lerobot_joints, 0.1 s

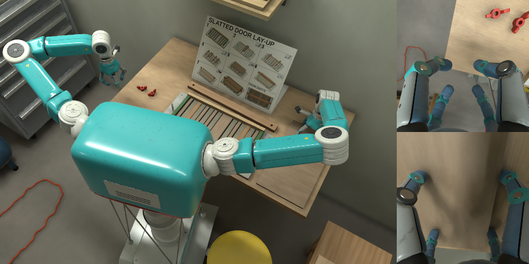R joints 84 98 -101 93 -73 72 -113, 387 -564 817, -10 2 -100, 48 -87 -6, 121, tips 0 -67 123, 68 0 123, 0 67 123, -67 0 123. L joints 94 86 -74 130 -73 86 19, 358 292 934, 1 0 -100, 71 -71 1, 44, tips 0 29 123, 29 0 123, 0 -29 123, -29 0 123. Torso joints 333. Base. Camera -461 -362 2005, 52 18 -84, 29 -96 -3
{"right_j1.pos": 84.4, "right_j2.pos": 98.4, "right_j3.pos": -100.8, "right_j4.pos": 93.0, "right_j5.pos": -72.8, "right_j6.pos": 72.1, "right_j7.pos": -112.7, "right_grip.pos": 96, "right_thumb_x.pos": 0.0, "right_thumb_y.pos": -66.9, "right_thumb_z.pos": 123.1, "right_index_x.pos": 67.5, "right_index_y.pos": 0.0, "right_index_z.pos": 123.2, "right_middle_x.pos": 0.0, "right_middle_y.pos": 67.5, "right_middle_z.pos": 123.0, "right_ring_x.pos": -67.0, "right_ring_y.pos": 0.0, "right_ring_z.pos": 122.9, "left_j1.pos": 93.5, "left_j2.pos": 85.6, "left_j3.pos": -73.9, "left_j4.pos": 129.6, "left_j5.pos": -72.9, "left_j6.pos": 86.4, "left_j7.pos": 19.1, "left_grip.pos": 35, "left_thumb_x.pos": 0.0, "left_thumb_y.pos": 29.0, "left_thumb_z.pos": 123.1, "left_index_x.pos": 29.1, "left_index_y.pos": 0.0, "left_index_z.pos": 122.9, "left_middle_x.pos": 0.0, "left_middle_y.pos": -28.9, "left_middle_z.pos": 122.9, "left_ring_x.pos": -29.2, "left_ring_y.pos": 0.0, "left_ring_z.pos": 123.2, "t1.pos": 333.1, "forward.pos": 0.0, "left.pos": 0.0, "turn_left.pos": 0.0}

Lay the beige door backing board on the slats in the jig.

{"right_j1.pos": 83.8, "right_j2.pos": 103.1, "right_j3.pos": -100.6, "right_j4.pos": 100.3, "right_j5.pos": -74.4, "right_j6.pos": 71.2, "right_j7.pos": -110.3, "right_grip.pos": 94, "right_thumb_x.pos": 0.0, "right_thumb_y.pos": -67.2, "right_thumb_z.pos": 122.8, "right_index_x.pos": 65.7, "right_index_y.pos": 0.0, "right_index_z.pos": 123.8, "right_middle_x.pos": 0.0, "right_middle_y.pos": 65.5, "right_middle_z.pos": 123.8, "right_ring_x.pos": -66.6, "right_ring_y.pos": 0.0, "right_ring_z.pos": 122.8, "left_j1.pos": 93.6, "left_j2.pos": 85.7, "left_j3.pos": -73.9, "left_j4.pos": 129.7, "left_j5.pos": -72.9, "left_j6.pos": 86.4, "left_j7.pos": 19.1, "left_grip.pos": 35, "left_thumb_x.pos": 0.0, "left_thumb_y.pos": 28.6, "left_thumb_z.pos": 123.0, "left_index_x.pos": 28.6, "left_index_y.pos": 0.0, "left_index_z.pos": 122.8, "left_middle_x.pos": 0.0, "left_middle_y.pos": -28.4, "left_middle_z.pos": 122.8, "left_ring_x.pos": -29.5, "left_ring_y.pos": 0.0, "left_ring_z.pos": 123.3, "t1.pos": 333.1, "forward.pos": 0.0, "left.pos": 0.0, "turn_left.pos": 0.0}
